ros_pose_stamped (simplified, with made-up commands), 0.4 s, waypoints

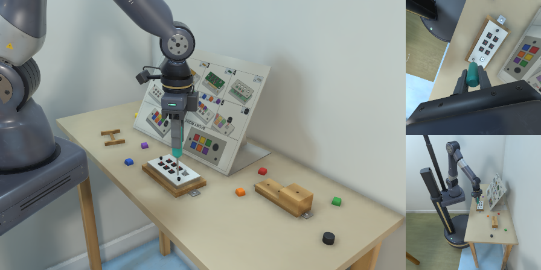R 261 -281 936, 0 1 -100, 94 34 0, 24. Camera -389 -670 1308, 81 40 -43, 45 -89 1
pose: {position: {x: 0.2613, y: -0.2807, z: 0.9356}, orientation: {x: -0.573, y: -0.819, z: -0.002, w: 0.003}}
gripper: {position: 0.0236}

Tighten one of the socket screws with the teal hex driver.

pose: {position: {x: 0.2622, y: -0.2825, z: 0.9352}, orientation: {x: -0.576, y: -0.817, z: -0.003, w: 0.003}}
gripper: {position: 0.0003}
